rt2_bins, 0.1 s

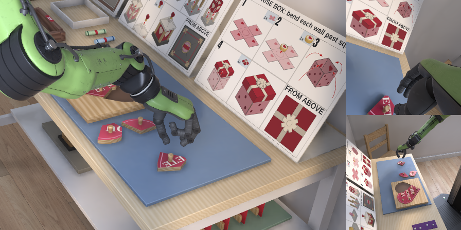R 341 -477 87, 7 -6 -100, 64 -77 9, 20, tips 15 29 125, 24 65 126, 6 65 126, -10 40 66. Base. Camera -519 -1012 795, 71 45 -54, 58 -81 9

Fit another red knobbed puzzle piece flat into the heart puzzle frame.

0 129 130 125 132 131 92 200 128 128 128 128 128 128 128 128 128 128 128 128 128 128 128
